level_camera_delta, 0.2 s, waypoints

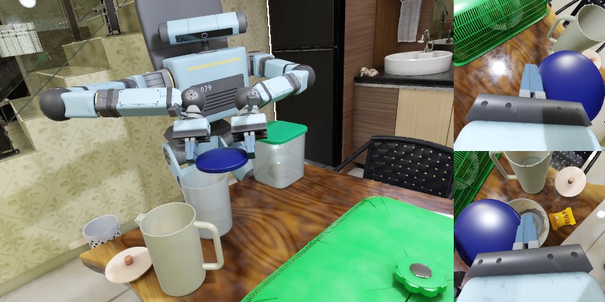R -139 310 721, -8 74 -67, -99 -1 11, 0. L 23 308 705, -6 62 -78, -100 2 9, 0. Camera 539, -5 39 92, 99 13 0

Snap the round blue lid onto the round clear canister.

R469506498500500498501 L455506498501503502501
